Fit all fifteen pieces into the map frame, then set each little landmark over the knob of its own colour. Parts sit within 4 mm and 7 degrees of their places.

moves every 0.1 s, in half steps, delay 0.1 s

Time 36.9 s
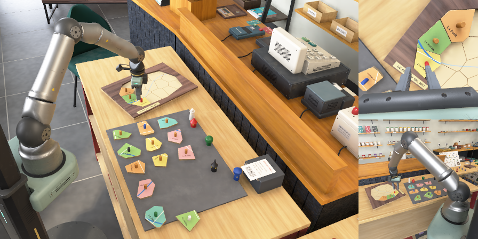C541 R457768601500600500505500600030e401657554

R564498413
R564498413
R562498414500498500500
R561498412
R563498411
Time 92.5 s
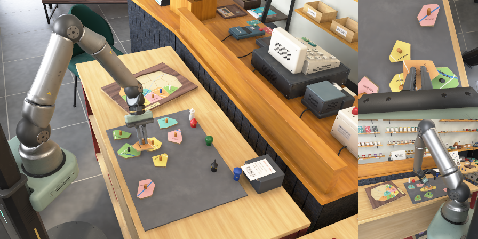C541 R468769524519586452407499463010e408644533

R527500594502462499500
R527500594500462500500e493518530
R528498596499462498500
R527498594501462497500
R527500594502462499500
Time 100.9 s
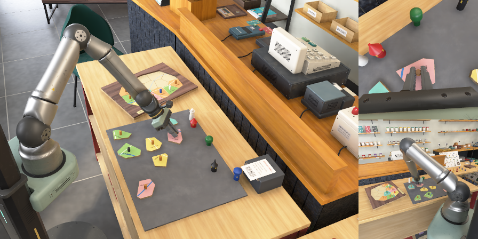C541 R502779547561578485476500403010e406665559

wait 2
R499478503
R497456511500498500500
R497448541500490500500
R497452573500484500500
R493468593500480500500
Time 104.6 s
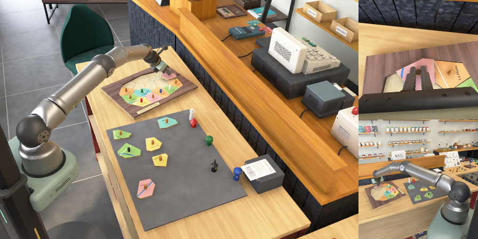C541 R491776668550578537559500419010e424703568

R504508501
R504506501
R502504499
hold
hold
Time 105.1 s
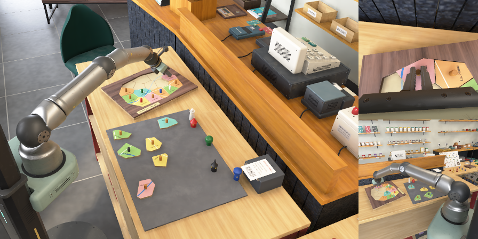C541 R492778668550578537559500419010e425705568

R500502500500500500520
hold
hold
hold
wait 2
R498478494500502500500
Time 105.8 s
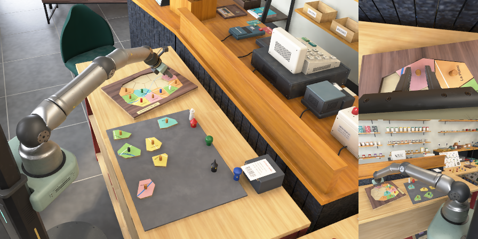C541 R492779668550578537559500419030e425705568

R492458484500506500500
R476452453499516503500
R461464422496526506500
R456476405496532508500
R452488400496534508500
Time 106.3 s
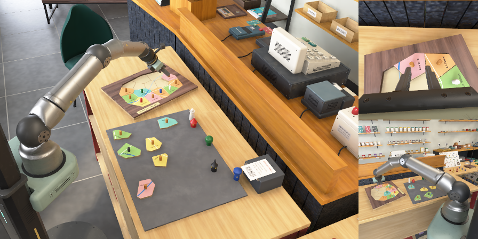C541 R487770658553579530549500413030e421687565

R451496398494534508500
R449498399494534508500
R451500398497534509500
R449500397497536509500
R449500399497536509500
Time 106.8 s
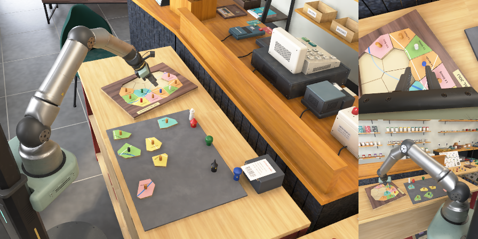C541 R474768630553584511520501402030e409666558

R448500401499534509500
R448500399499534509500
R448500399499534509500
R448500401499536509500
R448500401499536509500
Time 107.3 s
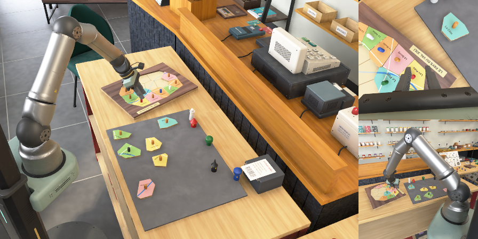C541 R459768602547588495487501401030e401652549

R446500402501534510500
R446500400503534509500
R448500399503534508500
R447500404503534508500
R448504408503534508500
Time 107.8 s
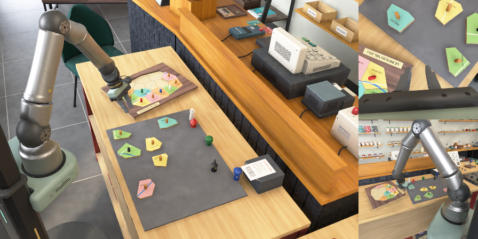C541 R445768574536592483456501410030e395642537

R452510413503532508500
R465518434502524506500
R479520461501514504500
R488514483
R496504495499502503500
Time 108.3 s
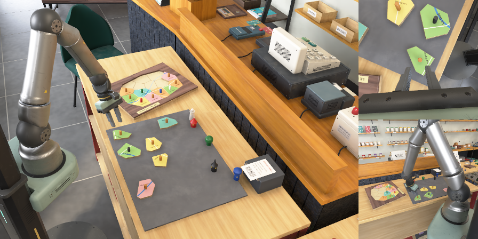C541 R434771555527594478435501424030e392638530

hold
hold
R508510493
R516522486500498500500
R520530485
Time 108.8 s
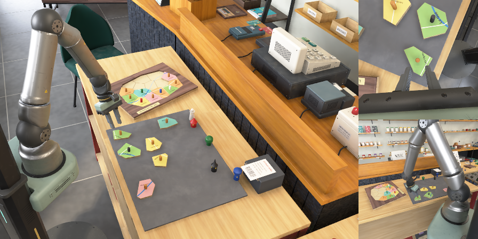C541 R434772553526594478435500424030e393638530

R518532485
R513528489
R508520493
R503510497
hold
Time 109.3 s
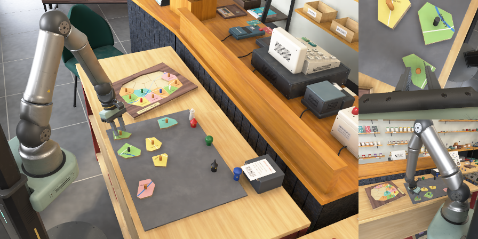C541 R439780550526594478435500424030e397642536

hold
R500500500500498500470
hold
hold
hold
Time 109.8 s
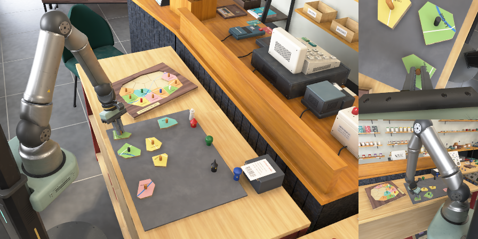C541 R439780550526594478436500423010e397642536

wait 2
R501480510500498500500
R501460523500492500500
R501454552500482500500
R500460582500472500500
R501472599500466500500
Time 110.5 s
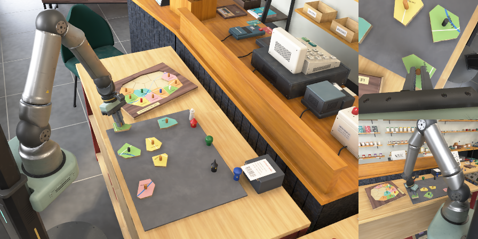C541 R439772559528594481444500417010e396639532

R502484602500464500500
R501492605500464500500
R499496606502464499500
R501496605502464499500
R501498605500464500500
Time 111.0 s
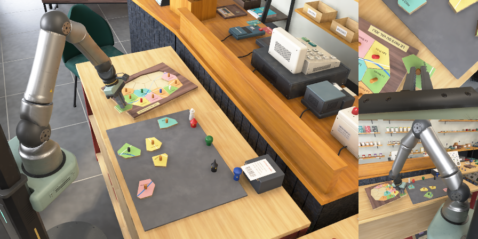C541 R439769587533594491475499403010e397643538

R501498605502464499500
R501496605502464499500
R501496605502464499500
R501498603500464500500
R499498604500464500500
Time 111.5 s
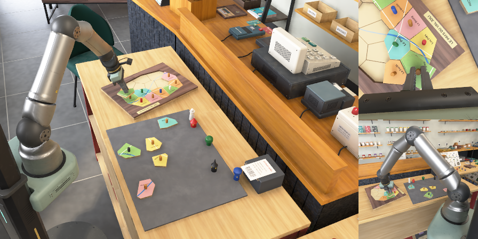C541 R439768617534594503510499400010e401652548

R499500606503464501500
R501506603503464501500
R500512595502468499500
R499518572502476499500
R498520545502484499500
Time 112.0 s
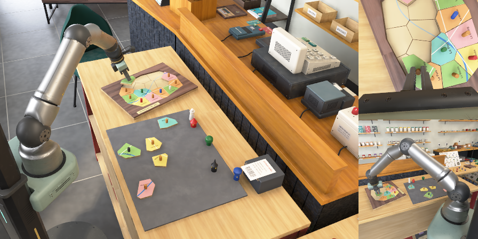C541 R439769644531594513541500409010e407666559

R501512521502492499500
R500504506
hold
hold
R500510500
R500522500
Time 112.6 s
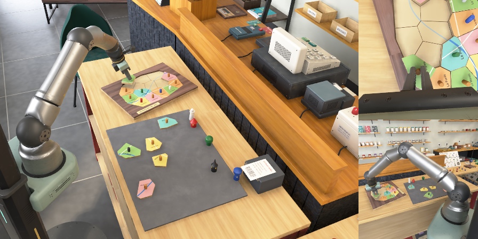C541 R439771648530594516546500411010e408671562

R500524500500498500500
R500520500
R500516500500500500500
R500514500
R497510499
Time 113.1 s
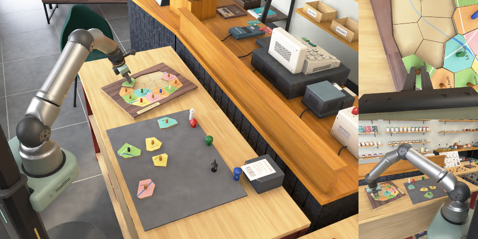C541 R439777648530594516546500411010e409673564

R496508499
R497506499
R499504498
R500502500
hold
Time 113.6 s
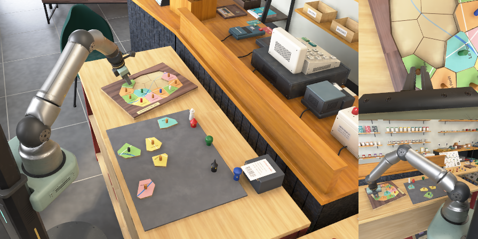C541 R439779648530594516546500411010e408674564

hold
R500502500500500500520
hold
hold
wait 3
R501478496500502500500
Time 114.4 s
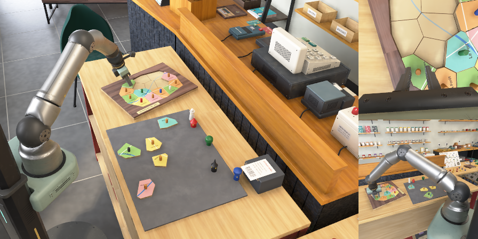C541 R438779648530594516546500411030e408674564

R504456488500504500500
R513450458499510503500
R525460424497518505500
R530472408498524507500
R532486401496526508500
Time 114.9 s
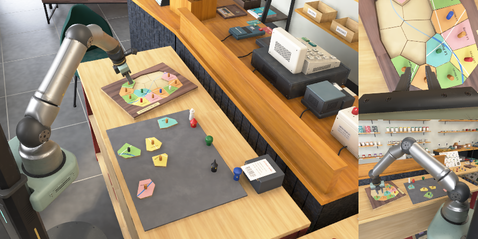C541 R442769636529595512537500407030e409665557

R534494398496526508500
R534498398496526508500
R532500401496526508500
R532500401499524509500
R532498401501524508500
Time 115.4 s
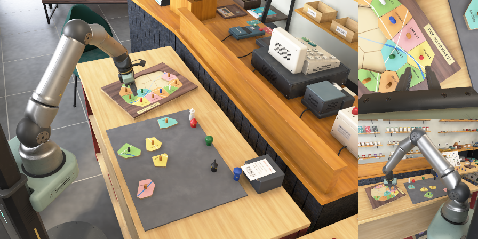C541 R451768608524597503513500401030e412654543

R532498401498526507500
R530498401498526507500
R532498399499526509500
R532498401501526508500
R533500403501526508500
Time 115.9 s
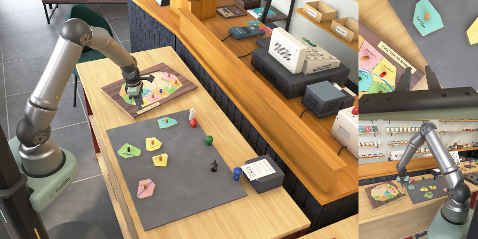C541 R460767580517598498488500401030e416646529

R532500401501524508500
R532498401502524506500
R531498403502526506500
R531498403501526508500
R532500401503526508500
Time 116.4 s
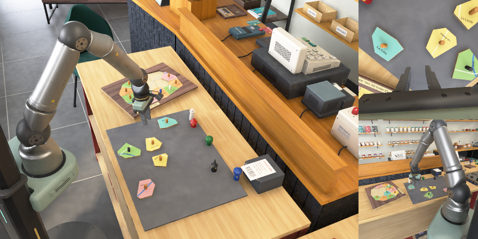C541 R469767553510599497464500407030e418642515

R532498401503526508500
R533498403503524508500
R534502405504524505500
R532504405504524505500
R528508413504524505500
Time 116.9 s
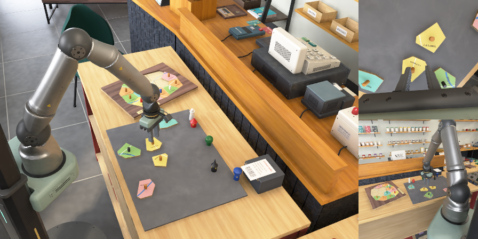C541 R478767526503600499443500418030e422641501

R521516436501518504500
R513520462501510502500
R506512485
R503504495
R500500500500500500500
